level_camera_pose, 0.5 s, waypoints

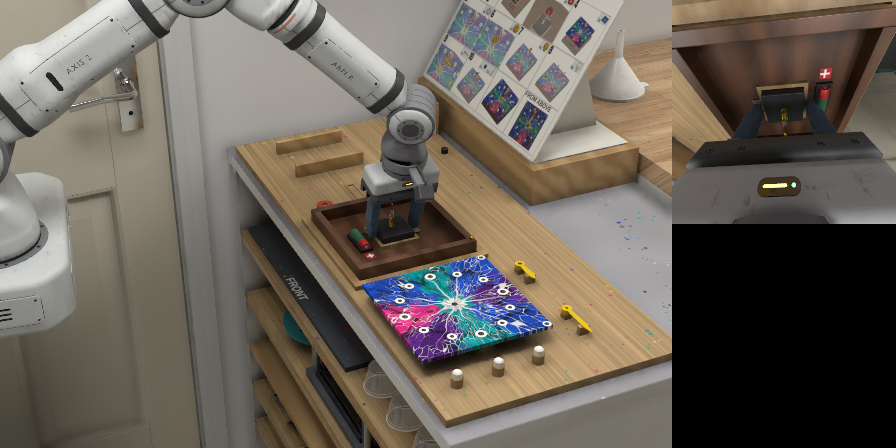R 71 907 1544, -11 97 24, -92 -1 -39, 63. Base. Camera 952, -1 51 86, 100 2 0
R518727636489597524408499461063 B500500500

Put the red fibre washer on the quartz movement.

R509720645492598516408499461063
